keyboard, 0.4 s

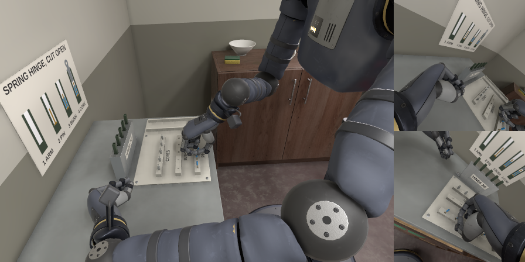R -17 476 543, -2 100 -2, -100 -2 -5, 0, tips 17 40 103, 20 51 105, 6 44 72, -10 40 65, -21 40 58. L -182 430 396, 31 34 89, 94 0 -33, 0, tips 14 -39 123, 22 -48 125, 4 -49 125, -12 -51 122, -28 -53 110. Base. Camera 499, -2 58 81, 100 3 0

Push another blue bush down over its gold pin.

R> f1
